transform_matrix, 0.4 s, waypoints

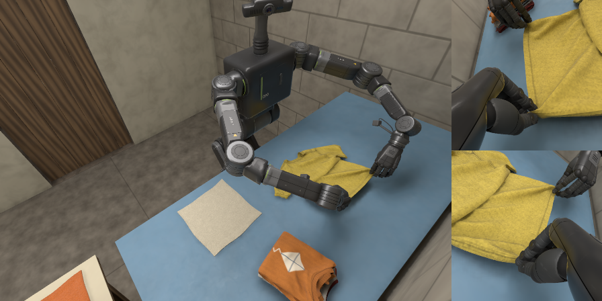R 522 -131 869, -10 4 -99, -1 100 4, 0, tips 13 42 125, 22 45 124, 3 53 126, -12 47 121, -28 49 109. L 549 139 870, -8 -6 -99, -20 98 -4, 0, tips 16 -37 126, 22 -50 126, 4 -49 126, -12 -47 122, -28 -49 109. Base. Camera 756 -721 1712, -61 39 -69, 61 79 -9
right matrix: -0.995 -0.011 -0.100 0.522 -0.015 0.999 0.040 -0.131 0.100 0.041 -0.994 0.869; gripper: 0.000; thumb: 0.013 0.042 0.125; index: 0.022 0.045 0.124; middle: 0.003 0.053 0.126; ring: -0.012 0.047 0.121; little: -0.028 0.049 0.109
left matrix: -0.975 -0.205 -0.085 0.549 -0.200 0.978 -0.063 0.139 0.096 -0.045 -0.994 0.870; gripper: 0.000; thumb: 0.016 -0.037 0.126; index: 0.022 -0.050 0.126; middle: 0.004 -0.049 0.126; ring: -0.012 -0.047 0.122; little: -0.028 -0.049 0.109
base: 0.000 0.000 0.000

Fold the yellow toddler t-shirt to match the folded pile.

right matrix: -0.995 0.003 -0.104 0.532 -0.001 0.999 0.042 -0.130 0.104 0.042 -0.994 0.870; thumb: 0.016 0.060 0.118; index: 0.020 0.039 0.122; middle: 0.004 0.046 0.124; little: -0.027 0.050 0.109
left matrix: -0.981 -0.170 -0.094 0.559 -0.165 0.984 -0.061 0.140 0.103 -0.045 -0.994 0.871; thumb: 0.017 -0.059 0.118; index: 0.020 -0.040 0.122; middle: 0.005 -0.042 0.122; ring: -0.012 -0.048 0.122; little: -0.028 -0.050 0.109
